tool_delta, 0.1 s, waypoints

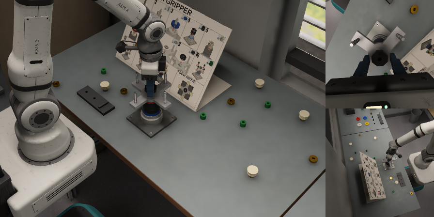R -40 921 1007, -1 100 -1, 5 1 100, 48. Base. Camera 1068, 0 71 70, 100 0 0

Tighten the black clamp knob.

R501500500499500500476 B500500500
